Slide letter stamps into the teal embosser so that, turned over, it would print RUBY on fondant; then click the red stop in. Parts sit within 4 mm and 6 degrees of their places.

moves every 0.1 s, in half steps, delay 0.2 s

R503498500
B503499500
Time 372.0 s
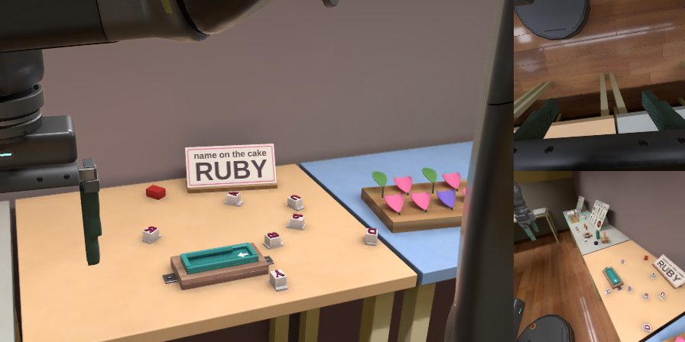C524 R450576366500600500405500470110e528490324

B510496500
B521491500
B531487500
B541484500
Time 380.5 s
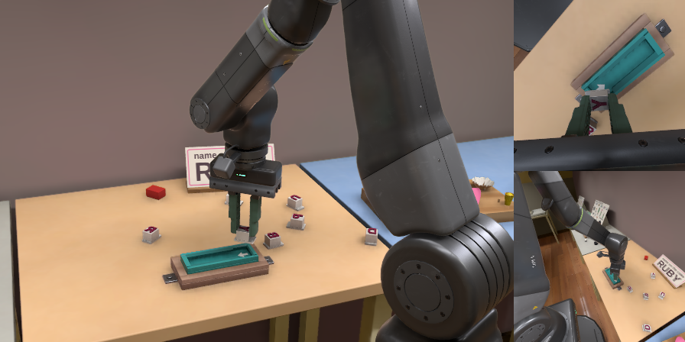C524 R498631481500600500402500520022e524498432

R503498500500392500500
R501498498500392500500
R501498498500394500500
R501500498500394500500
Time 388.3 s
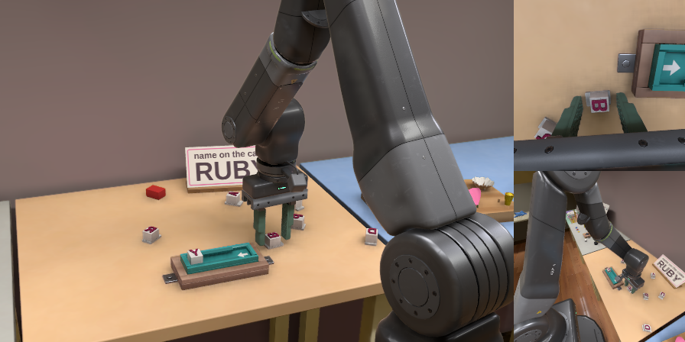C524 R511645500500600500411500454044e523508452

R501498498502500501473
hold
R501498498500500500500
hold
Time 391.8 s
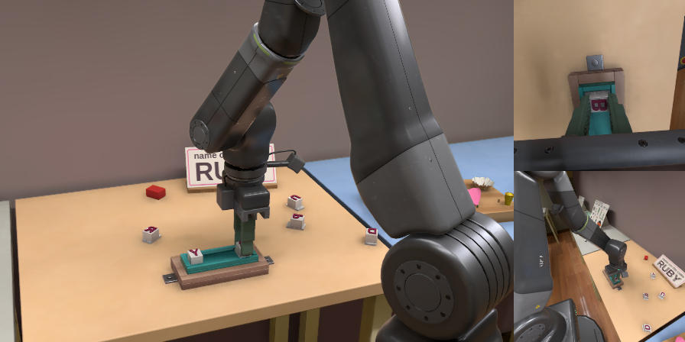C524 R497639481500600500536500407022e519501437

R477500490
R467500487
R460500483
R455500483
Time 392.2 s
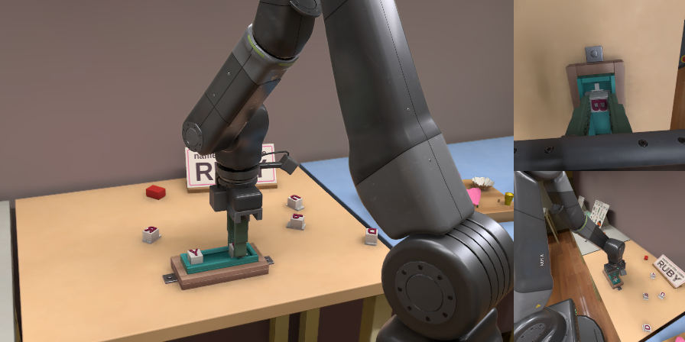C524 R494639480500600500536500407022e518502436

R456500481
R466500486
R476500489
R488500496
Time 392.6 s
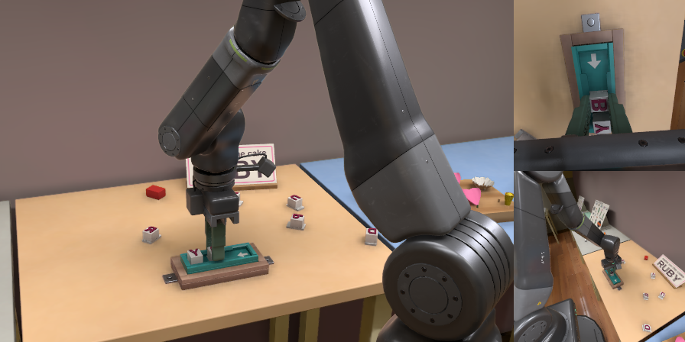C524 R484639476500600500536500407022e513503434

R497500498
hold
hold
R501500498500498500527
hold
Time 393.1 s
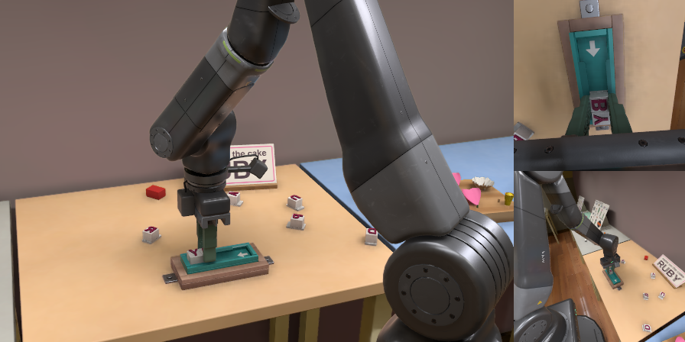C524 R482639475500600500535500407022e512503433

hold
R503500500
R503500500
hold
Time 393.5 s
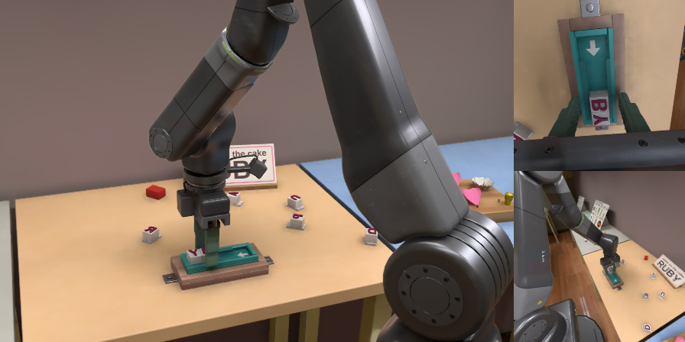C524 R482639475500600500536500407049e512503433

hold
hold
R505472504500512500500
R512450514500524500500
R531450542500534500500
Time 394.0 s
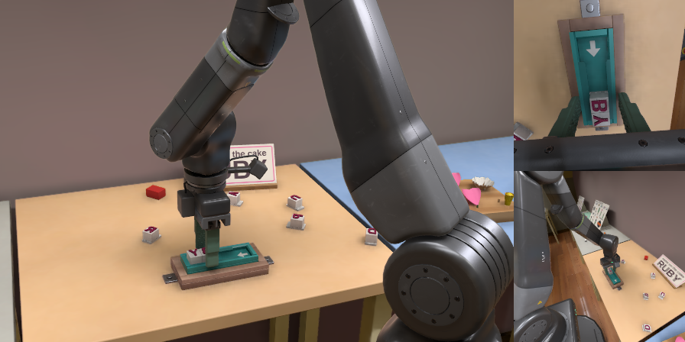C524 R482639475500600500536500407049e511503433

R548466571500538500500
R558482589500540500500
R561496591500540500500
R562504592500540500500
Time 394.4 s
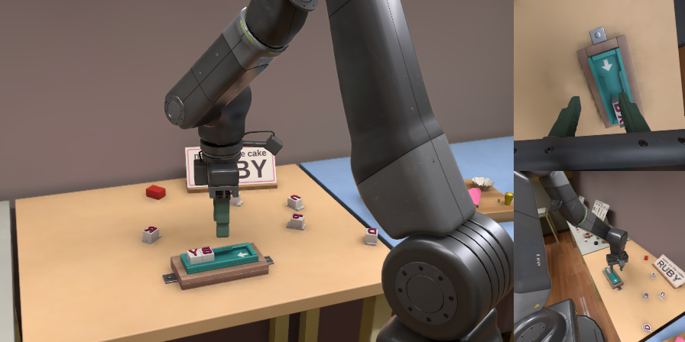C524 R489630486500600500511500401049e519500434

R562506592500540500500
R561508591500538500500
R562510589501538498500
R561512591501540498500
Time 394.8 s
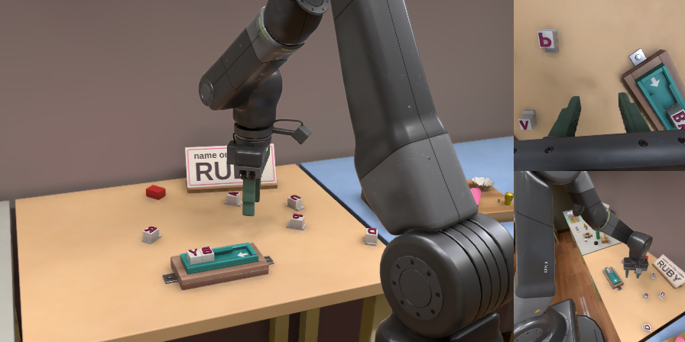C524 R502631507500600499480499402049e523504446

R559512590501540498500
R559514587503540500500
R557516583502540501500
R545520569500538500500
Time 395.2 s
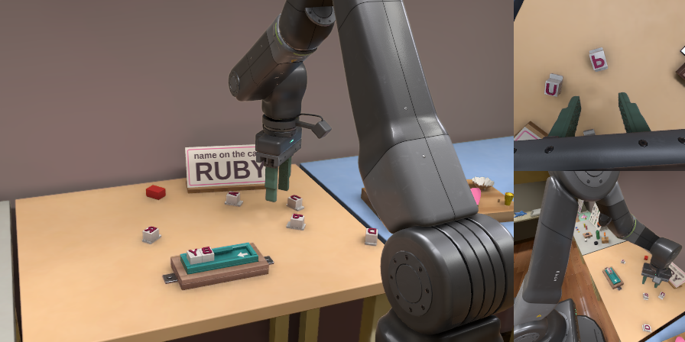C524 R515633527500600499453500412049e528510459

R533520549501542498500
R517512524501554498500
R505502507503568500500
R501498498502582501500
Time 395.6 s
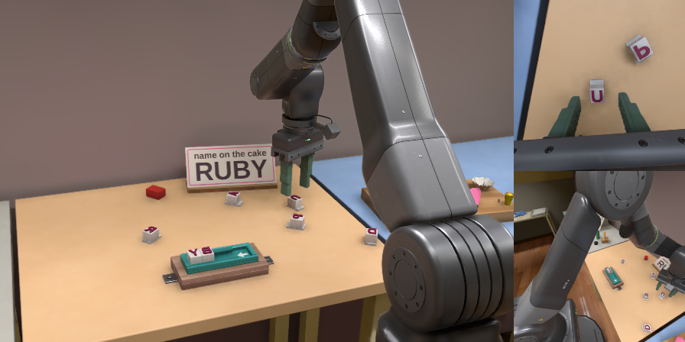C524 R523638540500600499427500431049e531518470

R500498497500590500500
R501498498500594500500
R498500499500594500500
R501498498500596500500
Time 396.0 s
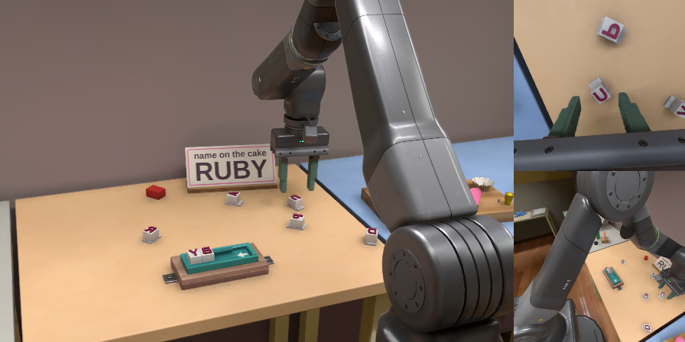C524 R524638540500600500401500486049e532518471

R501498498500594500500
R501498498500582500500
R500500497500566500500
R500500497500538500500
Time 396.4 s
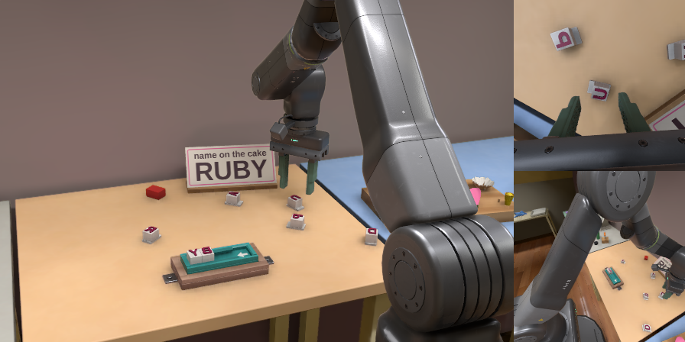C524 R524638540500600500415500553049e532518471

hold
hold
R498512499500500500500
R498528499
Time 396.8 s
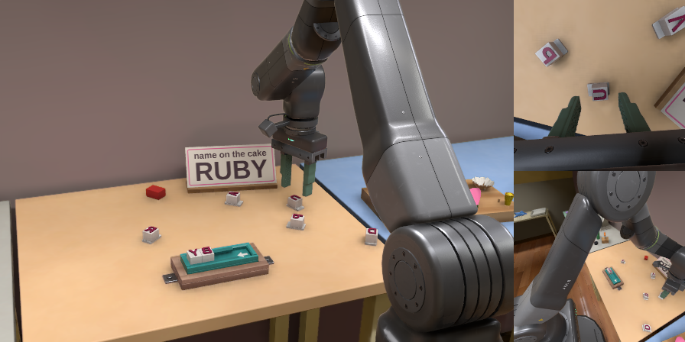C524 R524638540500600500430500571049e532518471

R500532497
R500526497
R500514497
hold
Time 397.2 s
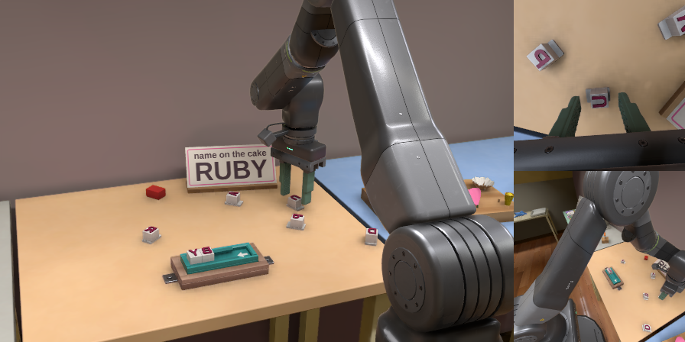C524 R523643540500600500430500571049e531521473

R501498498
hold
R501498498500500500460
R501498498500500500460
R501498498502500501460
hold
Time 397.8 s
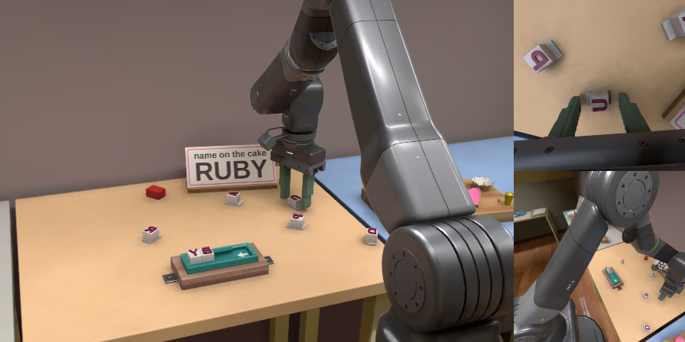C524 R523645540500600500430500571049e530522474

R500498500500500500460
R500498500500500500477
hold
hold
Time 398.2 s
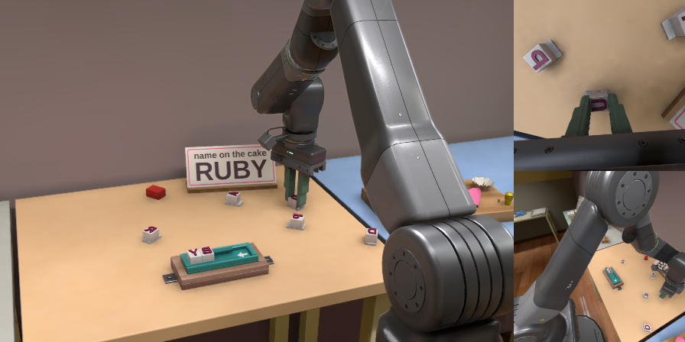C524 R523645540500600500430500571022e530522474

hold
R500500497
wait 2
R499472494500488500500
R496444486500476500500
R488428467500468500500
